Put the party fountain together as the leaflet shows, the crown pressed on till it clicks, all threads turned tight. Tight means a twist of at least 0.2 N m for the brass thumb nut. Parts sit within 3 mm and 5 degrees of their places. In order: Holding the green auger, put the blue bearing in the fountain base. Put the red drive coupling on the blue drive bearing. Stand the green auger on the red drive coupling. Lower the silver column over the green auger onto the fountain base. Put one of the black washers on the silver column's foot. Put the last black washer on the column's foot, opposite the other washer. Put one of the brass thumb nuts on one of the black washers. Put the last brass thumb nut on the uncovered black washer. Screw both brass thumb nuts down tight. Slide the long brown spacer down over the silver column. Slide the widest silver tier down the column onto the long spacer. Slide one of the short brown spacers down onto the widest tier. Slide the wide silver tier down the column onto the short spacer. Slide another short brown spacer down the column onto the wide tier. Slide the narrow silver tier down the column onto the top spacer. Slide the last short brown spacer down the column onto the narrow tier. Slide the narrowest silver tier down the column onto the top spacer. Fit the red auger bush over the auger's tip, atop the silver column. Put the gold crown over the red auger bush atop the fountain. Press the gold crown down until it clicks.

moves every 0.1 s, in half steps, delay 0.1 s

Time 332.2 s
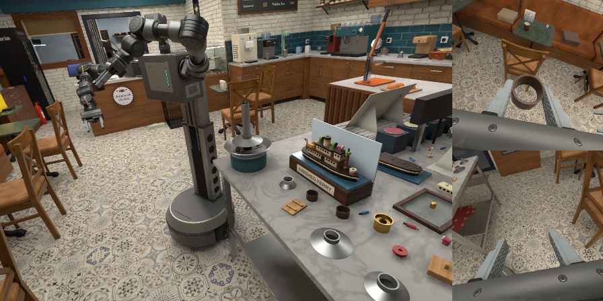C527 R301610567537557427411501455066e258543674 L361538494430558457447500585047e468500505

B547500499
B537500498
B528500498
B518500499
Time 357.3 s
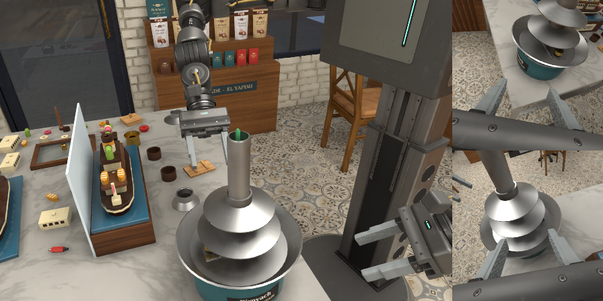C531 R488602402515558420402500481065e476534513 L552612346420558516520500598066e657538311

R448550597500504500500e508522582
R446552600500506500500e511520580
R448552597500506500500e514520573
R448550597500506500500
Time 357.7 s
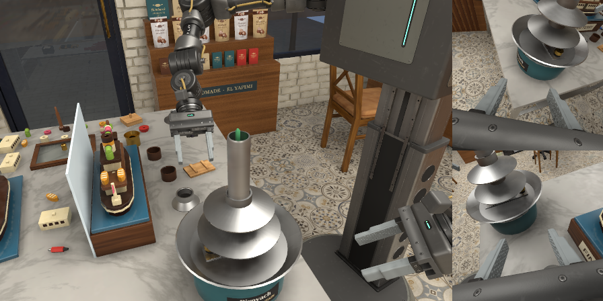C531 R477612422512557419401500485065e477539530 L552612346420558516520500598066e657539311

R448550597500506500500
R448552599500506500500
R446550598500506500500
R446552598500506500500
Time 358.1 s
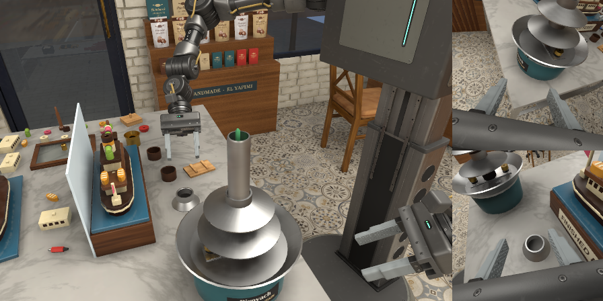C531 R466623442509557419401500489065e481543544 L552612346420558516520500598066e657538311

R447552595
R454548588500504500500
R459538576500504500500
R469528557500504500500
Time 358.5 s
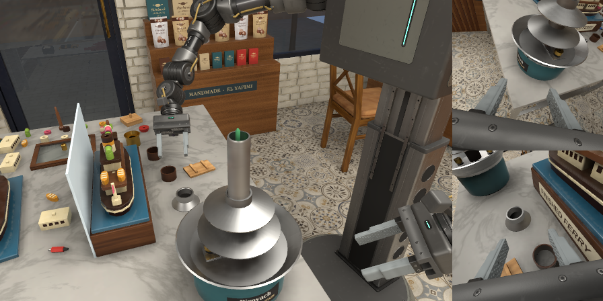C531 R456633461506557418400500492065e485547552 L552612346420558516520500598066e657538311

R482518535
R492510516500502500500
hold
hold
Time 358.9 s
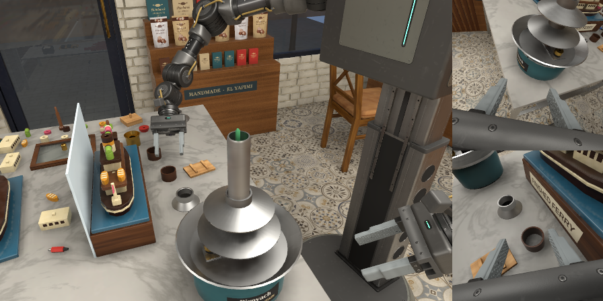C531 R453636468505557418400500494065e487550554 L552612346420558516520500598066e657538311

hold
R500508490
R497518480
R497530470
R494534468
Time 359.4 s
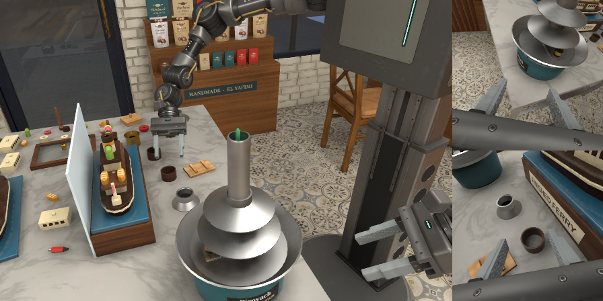C531 R452638466505557418400500494065e486552552 L552612346420558516520500598066e657538311

R498538474
R499534486
R501532494
R501524496
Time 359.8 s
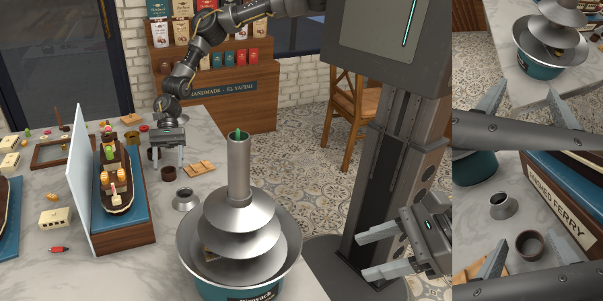C531 R452645461505557418400500494065e486558545 L552612346420558516520500598066e657538311

R501514498
R500506500
hold
R500500500500500500478
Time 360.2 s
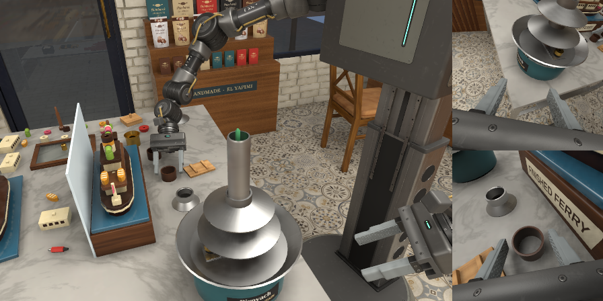C531 R452648460505557418400500494065e486560544 L552612346420558516520500598066e657538311

hold
hold
hold
hold
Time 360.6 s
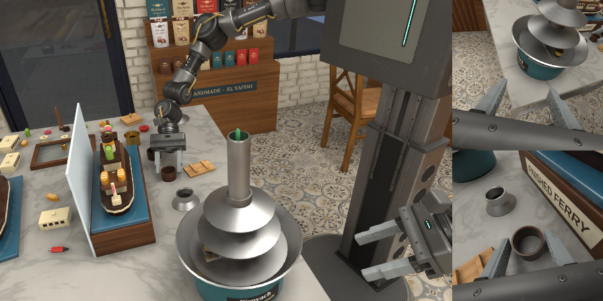C531 R452648460505557418400500494048e486561544 L552612346420558516520500598066e657538311

hold
hold
R500500500500500500496
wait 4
R500482502
R502462500e491464513
R507438488e488448519
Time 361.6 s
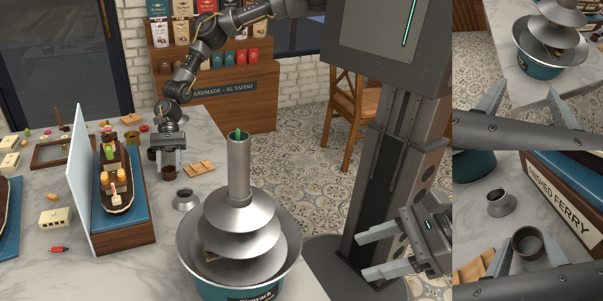C531 R452646460505557418400500494046e486560544 L552612346420558516520500598066e657538311

R516424471
R529410450
R538406435
R545402425
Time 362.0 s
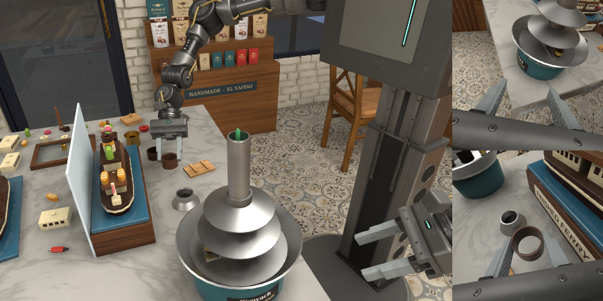C531 R456631453505557418400500494046e484549548 L552612346420558516520500598066e657539311

R545402423
R545402423
R545402423e485450473
R545404425e483444463
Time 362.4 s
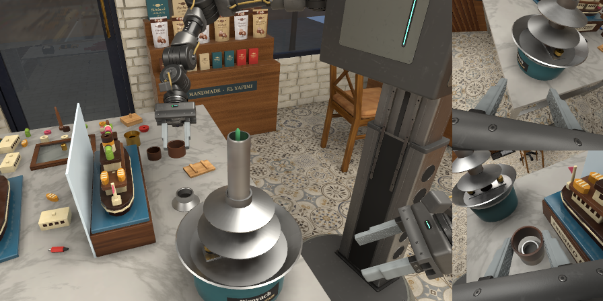C531 R465611438505557418400500494046e481539546 L552612346420558516520500598066e657539311

R545402423e483446457
R545406423
R545402421
R545404423
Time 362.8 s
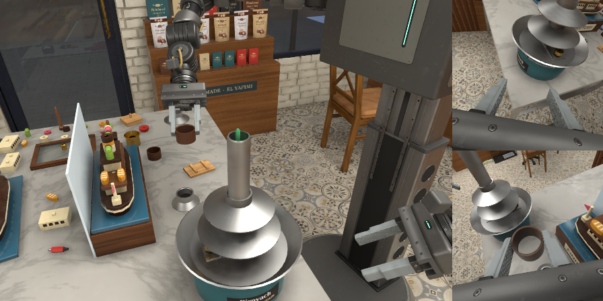C531 R474591422505557418400500494046e478528538 L552612346420558516520500598066e657539311

R545406423
R546406421
R546408419e501434419
R547412416
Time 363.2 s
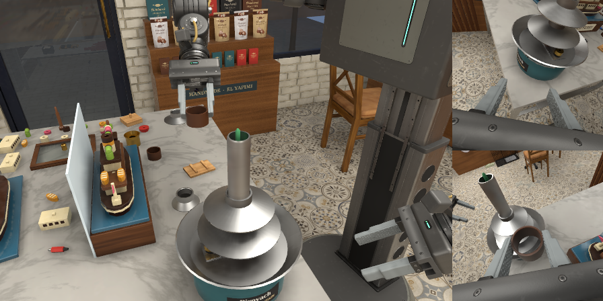C531 R483572406505557418400500494046e476517525 L552612346420558516520500598066e657539311

R550416410
R551428405
R552440401
R550464401e526468397
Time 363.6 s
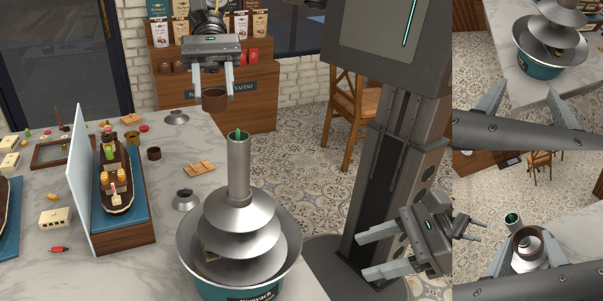C531 R493556387505557418400500494046e478505507 L552612346420558516520500598066e657539311

R546484409
R534500430
R522506455
R508514482
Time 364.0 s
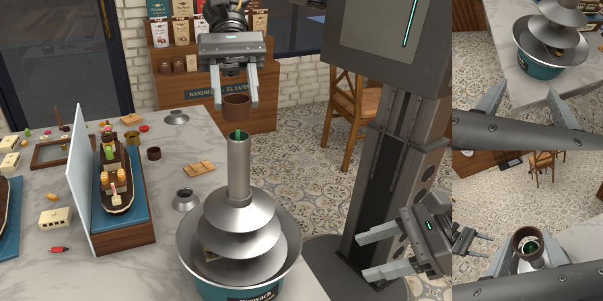C531 R502553370505557418400500494046e483501488 L552612346420558516520500598066e657539311

R501520498
R499526502
R500524502
R500516500
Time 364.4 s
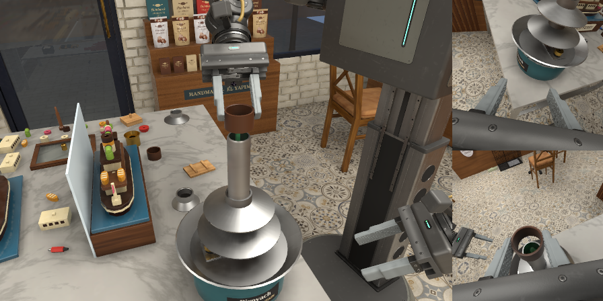C531 R502557369505557418400500494046e484504485 L552612346420558516520500598066e657539311

hold
hold
hold
hold
R499506502
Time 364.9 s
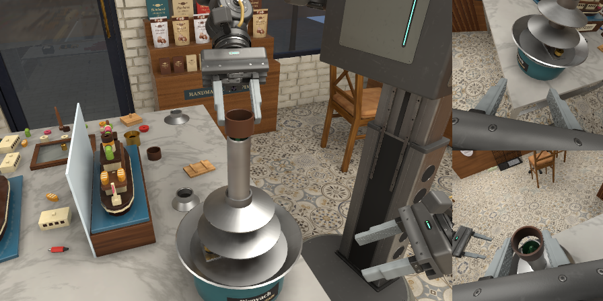C531 R502559369505557418400500494046e483506485 L552612346420558516520500598066e657539311

R499514502
R499520502
R500526502
R500540502
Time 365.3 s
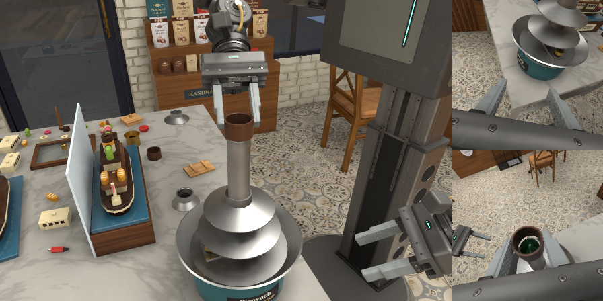C531 R502561369505557418400500494046e483507485 L552612346420558516520500598066e657539311

R500554500
R500570500
R500582500e497554488
R500586500e498556492
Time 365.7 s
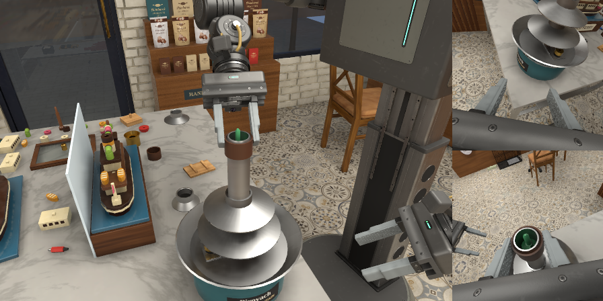C531 R502571369505557418400500494046e482515484 L552612346420558516520500598066e657539311

R500576500e500550492
R500558502
R500540502
R498522500
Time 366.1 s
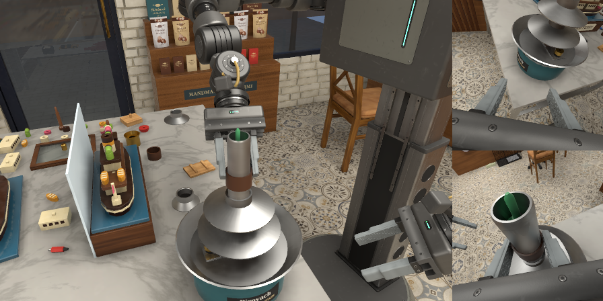C531 R502587369505557418400500494046e482525483 L552612346420558516520500598066e657539311

R500518502
hold
hold
R500500500
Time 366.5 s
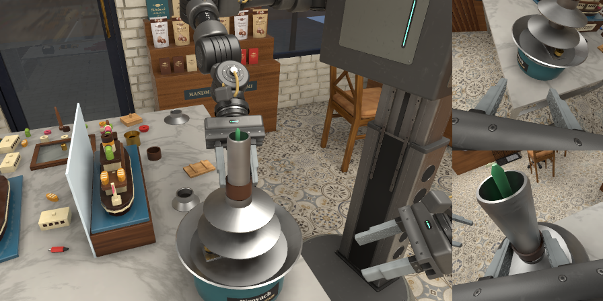C531 R502591369505557418400500494046e482528482 L552612346420558516520500598066e657539311

hold
hold
R500500500500500500520
hold
hold
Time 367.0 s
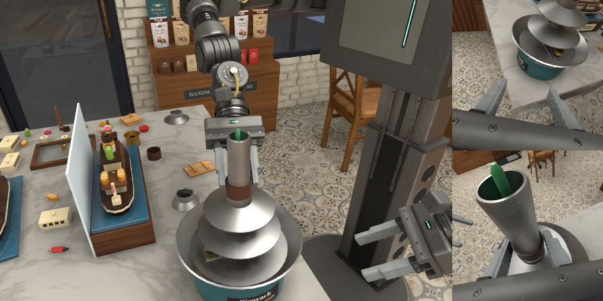C531 R502591369505557418400500494056e482528482 L552612346420558516520500598066e657539311

R500498502
hold
hold
R500496508
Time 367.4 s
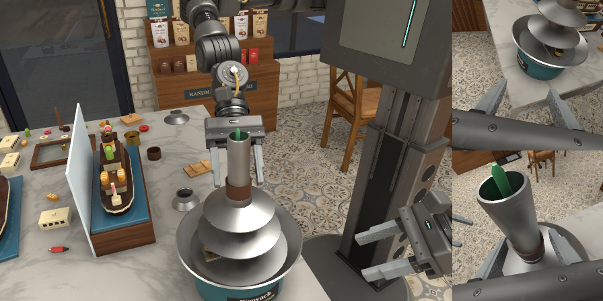C531 R502591369505557418400500494066e482528482 L552612346420558516520500598066e657539311

R497488523
R495478540
R491472558500502500500
R481480575502510500500
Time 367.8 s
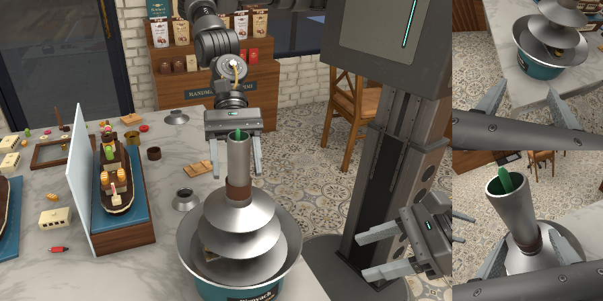C531 R502588374505557418400500494066e480526486 L552612346420558516520500598066e657539311

R462494590504522499500
R446508600504532499500e483492580
R434518609506538501500e488496587
R430524616506542501500e492494586
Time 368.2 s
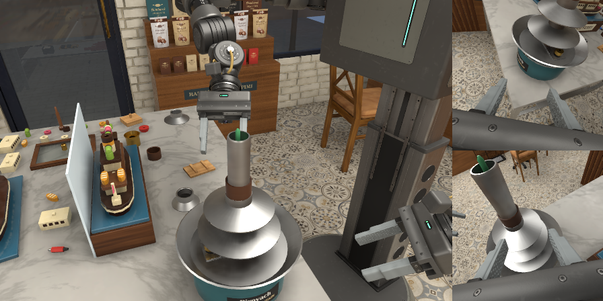C531 R493587393491559420401500511066e477523502 L552612346420558516520500598066e657539311

R428526619506544499500e496498585
R430524616505542497500e497498581
R428524617507544496500e503500578
R428524617508544498500e507498572
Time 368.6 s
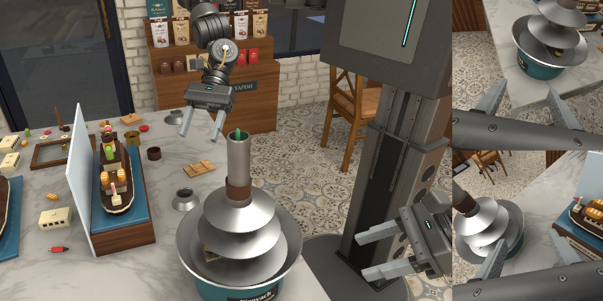C531 R479592417469562428408501540066e476523520 L552612346420558516520500598066e657539311

R430526618506544499500e511500571
R437528620503544497500e511502571
R448534626501546498500e515510570
R463534626500546500500e518514566
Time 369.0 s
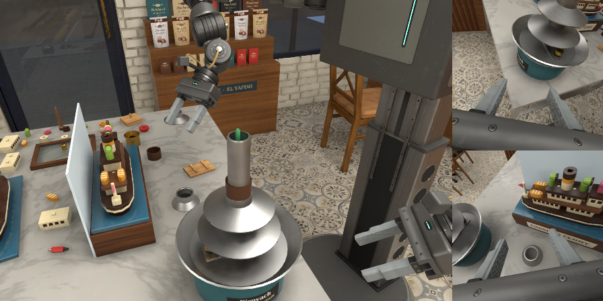C531 R465597441450565443425501566066e477523535 L552612346420558516520500598066e657539311

R474540630500546502500
R479542633500548502500
R483542632499548502500
R481542632499548504500e524528558
